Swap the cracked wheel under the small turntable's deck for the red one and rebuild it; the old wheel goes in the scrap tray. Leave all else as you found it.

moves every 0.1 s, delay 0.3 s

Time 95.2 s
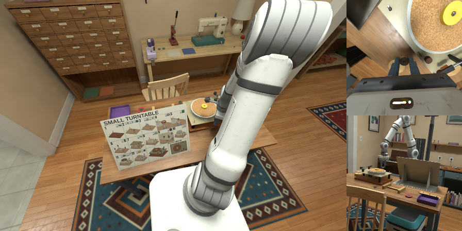C551 R567659361499600500549500587025e546523312 E489551

R538521492500558499500
R538521492501557500500
R536520492500554500500
R532520493500549500500
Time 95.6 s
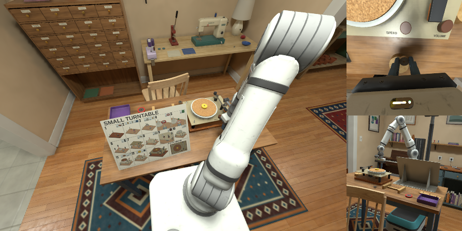C551 R585669357500600499599500512025e560530318 E489551

R525520494500539499500
R518520496500528499500
R510521498500515500500
R503521499500506500500
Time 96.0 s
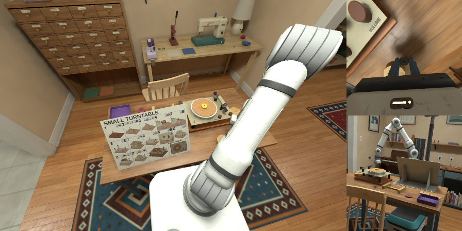C551 R597676354499600500587500450025e569535320 E489551

R500517500
R499512500
hold
R500503500
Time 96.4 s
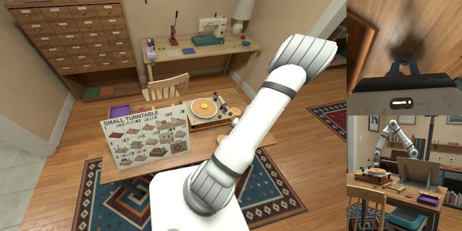C551 R601684353500600499575500434025e575541324 E489551

hold
hold
R500502500
R500501500500500500511
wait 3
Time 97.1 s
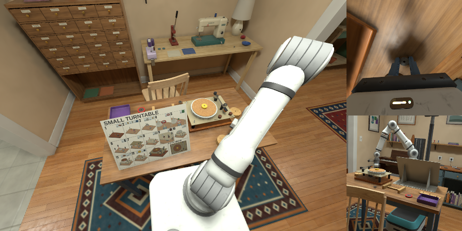C551 R601686353500600500575500434028e576542325 E489551

R500500500
R500491500
R500481500500501500500
R499468503500505500500
R498460507500511500500
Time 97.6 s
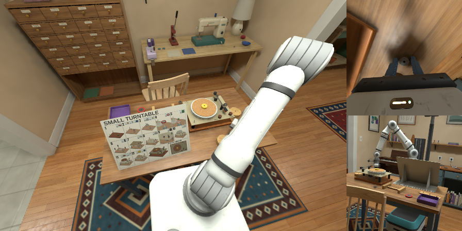C551 R601685353500600500575500434036e576541325 E489551

R497454516500524500500
R496454524500537500500
R494460531500548500500
R493469535500554501500
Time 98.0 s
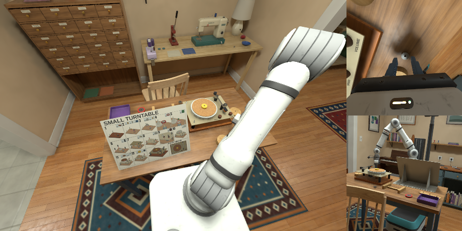C551 R600671355500600500567500426036e567532317 E489551

R493478537500557501500
R494483537500557500500
R493487536501558500500
R493488536501558500500
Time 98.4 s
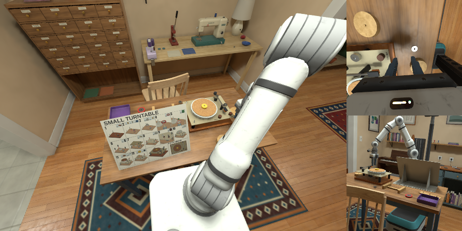C551 R598655369500600499503499400036e561529317 E489551

R493488536501557500500
R494488537500557500500
R493491536500556500500
R494496534501553500500
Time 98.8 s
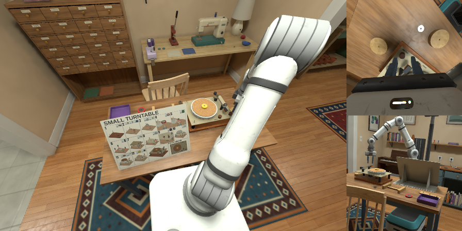C551 R596649384500600499428500430036e559532323 E489551

R495507527501544500500
R496518520501534500500
R498522512500519500500
R499519505500508500500
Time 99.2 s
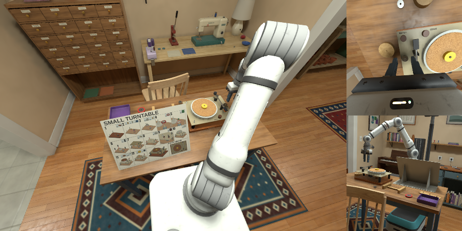C551 R593645398500600499400500501036e559537330 E489551

R500510500
R500504499501500500500
hold
hold
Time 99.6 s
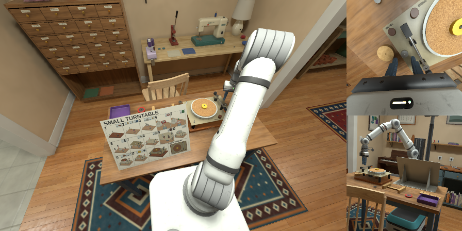C551 R592653403500600499403500525036e560541335 E489551

R500508500
R499516500
R499522500
R499523500
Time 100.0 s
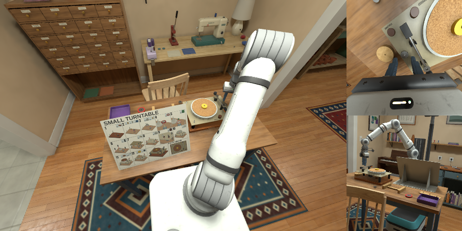C551 R592653403500600500403500525036e560541335 E489551

R500520499
R500515500
R500508500
R500503500
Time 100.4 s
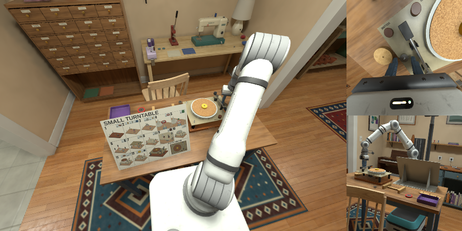C551 R592661403500600500403500525036e561544337 E489551

hold
hold
R500501500500500500480
hold
hold
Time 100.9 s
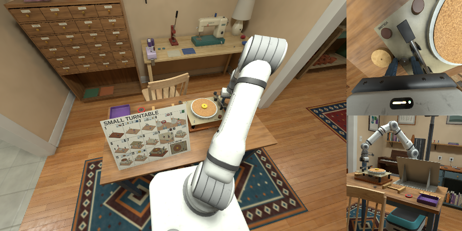C551 R592665403500600500403500525036e562546339 E489551

hold
hold
hold
R500501500500496500500
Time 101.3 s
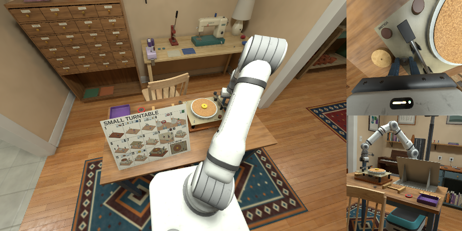C551 R592665403500600500403500525025e562546339 E489551

R500500500500477500500
R500500500500455500490
R500500500500444500500
R500500500500442500500
R500500500500442500500
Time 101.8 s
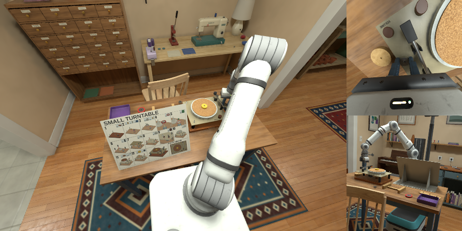C551 R592665402500600500400500503024e562546339 E489551

R500500500500441500500
R499500500500441500500
R499500500500442500500
R499500500500442500500
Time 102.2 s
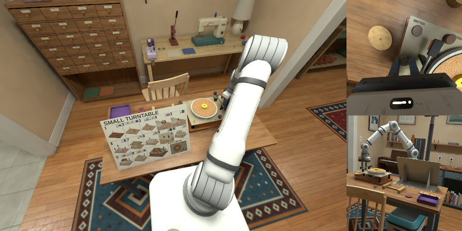C551 R592665403500600500431500428024e562546339 E489551

R499500500500442500500
R499500500500441500500
R499500499500441500500
R499500499500442500500
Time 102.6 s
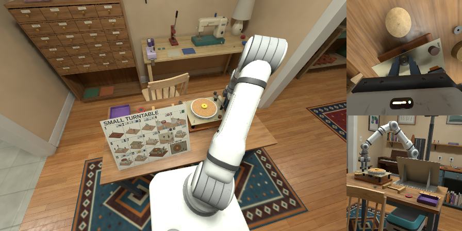C551 R592664403500600500508500400024e562546339 E489551

R499500499500442500500
R499500499500442500500
R500500499500442500500
R500500499500441500500
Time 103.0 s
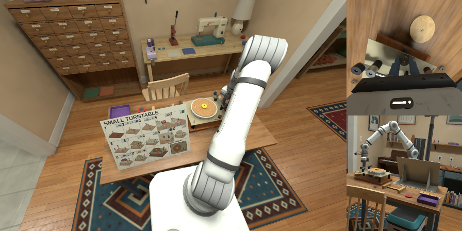C551 R592664403500600500580500440024e562546339 E489551

R500500499500441500500
R500500499500442500500
R500500499500442500500
R500500499500442500500
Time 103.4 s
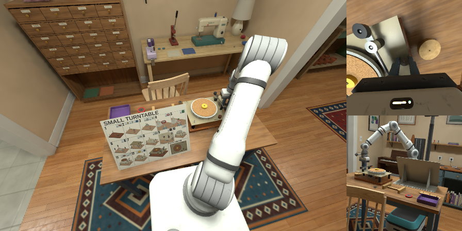C551 R592664403500600500598500520024e562546339 E489551

R500500499500442500500
R500500499500441500500
R500500499500441500500
R500500499500442500500
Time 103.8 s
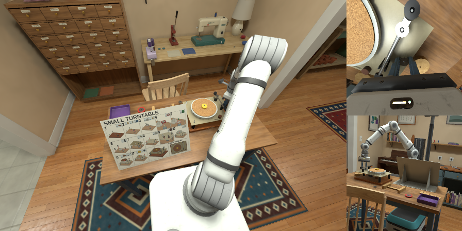C551 R592664403500600500551500586024e562546339 E489551

R500500500500442500500
R500500500500442500500
R500500500500445500500
R500500500500465500500
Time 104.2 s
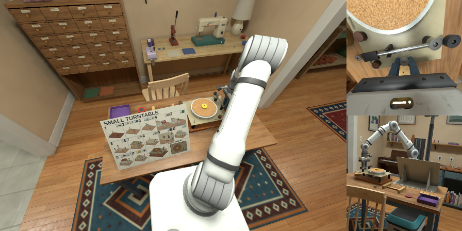C551 R592664402500600500470500595024e562546339 E489551

R500501500500486500500
hold
hold
R500501500500501500511
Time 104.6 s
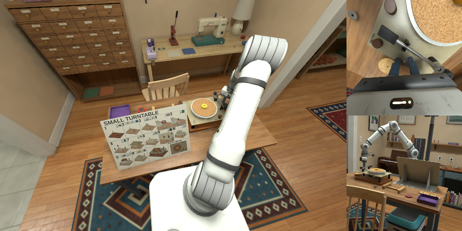C551 R592664403500600500420500560024e562546339 E489551

hold
hold
hold
R500501500500504500500
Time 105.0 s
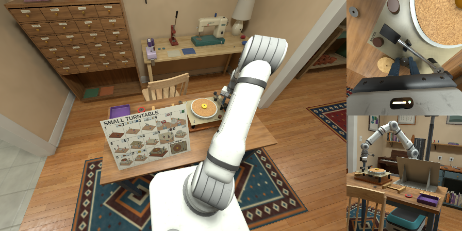C551 R592664403500600500419500559032e562546339 E489551

R500501500500524500500
R500501500500547500500
R500501499500560500500
R500501499500562500500
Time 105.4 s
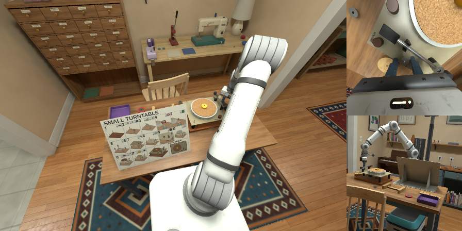C551 R592664403500600500423500564035e562546339 E489551

R500500500500562500500
R500500500500562500500
R500501500500562500500
R500501500500562500500
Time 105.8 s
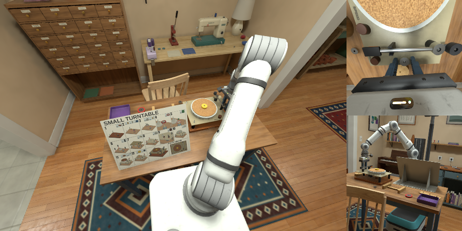C551 R592664402500600500485500599035e562546339 E489551

R500501500500562500500
R500501500500562500500
R500501500500563500500
R500501500500563500500
